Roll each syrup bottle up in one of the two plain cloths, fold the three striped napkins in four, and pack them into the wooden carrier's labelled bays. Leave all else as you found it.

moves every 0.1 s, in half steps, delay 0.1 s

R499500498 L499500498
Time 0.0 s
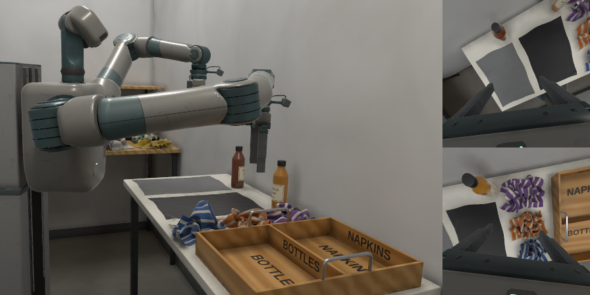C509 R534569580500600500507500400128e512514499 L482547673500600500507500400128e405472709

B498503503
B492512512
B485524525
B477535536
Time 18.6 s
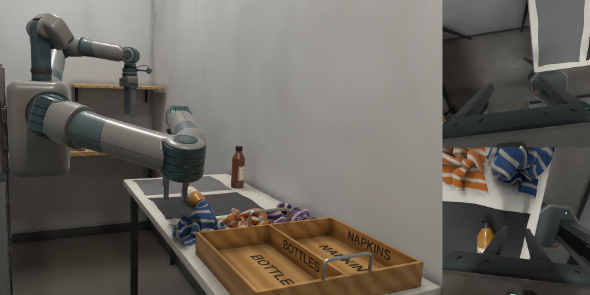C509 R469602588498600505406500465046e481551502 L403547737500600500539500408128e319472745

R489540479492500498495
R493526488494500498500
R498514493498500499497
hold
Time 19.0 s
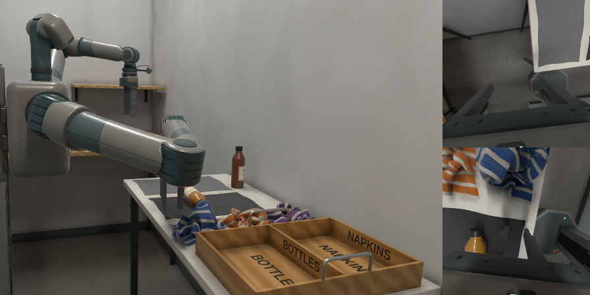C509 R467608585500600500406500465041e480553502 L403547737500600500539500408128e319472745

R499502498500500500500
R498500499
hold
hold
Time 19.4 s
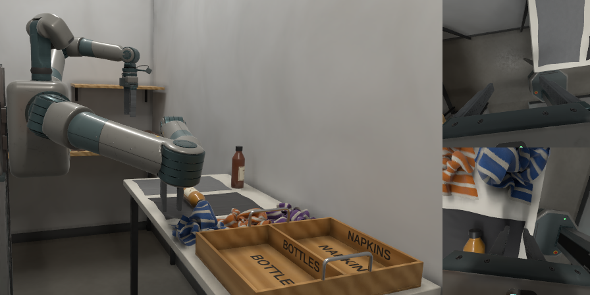C509 R467608585500600500406500465038e480553502 L403547737500600500539500408128e319472745

L496502499
L494502500
L491504504499500498500
L490506508497498497500
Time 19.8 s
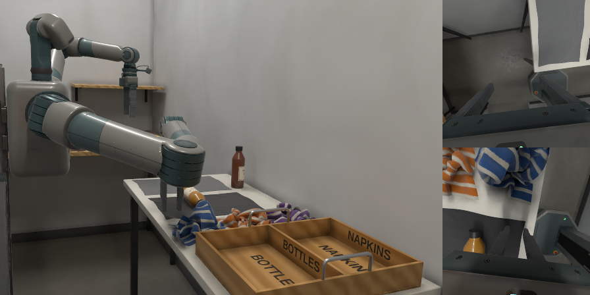C509 R467608585500600500406500465038e480553502 L402547737500600500539500408128e318473746

L485508509497498497500e478518506
L483510510495498497500e476520506
L480512511495498495500e469524506
L480516513493498494500e466532510
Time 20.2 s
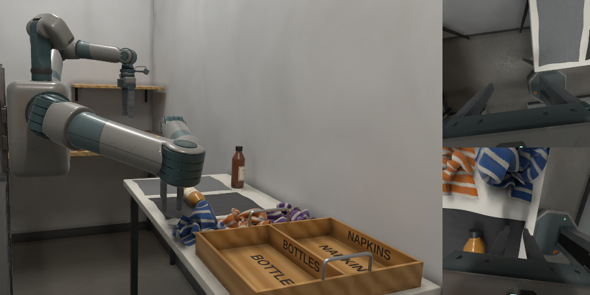C509 R467608585500600500406500465038e480553502 L400548739503600497540496408128e313477747

L478520513493498494500e463538513
L477524510491500494500e463544513
L477528508489500493500e463550515
L480530507490500491500e465556516
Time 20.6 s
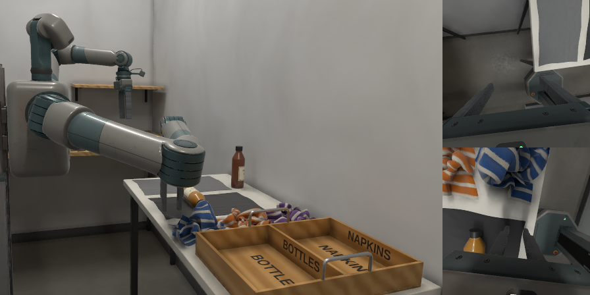C509 R467608585500600500406500465038e480553502 L396552741507599492540489409128e307484749

L482534506488502491500e464562517
L484538500488504491500
L489542495486506490500
L492546490486506490500
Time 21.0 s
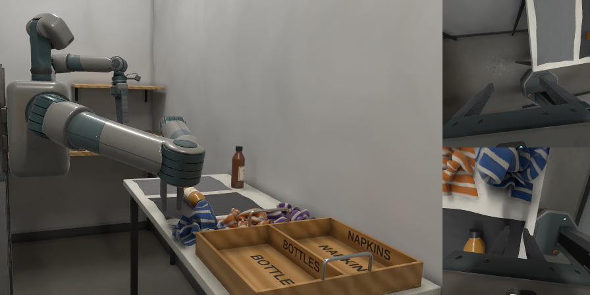C509 R467608585500600500406500465038e480553502 L394557741512598485538482409128e302493751

L500548485486510490500e486582521
L506548479484512490500e492590523
L513550473484514490500e502590523
L520550464485516488500e508596523
